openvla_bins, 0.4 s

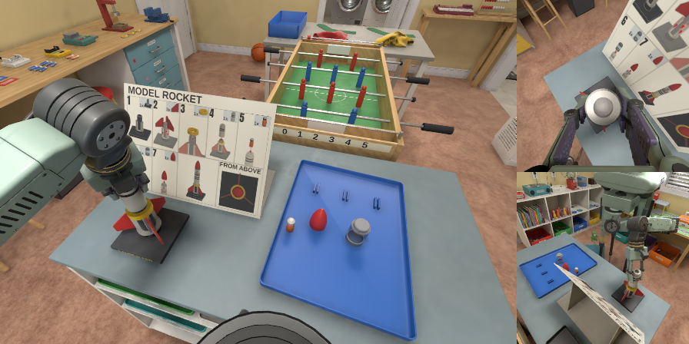R -272 31 494, -29 38 88, 77 -45 45, 42. Base. Head 3 45. Camera 549, 0 -71 -71

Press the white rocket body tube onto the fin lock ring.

128 137 137 128 128 128 63 128 128 128 128 128
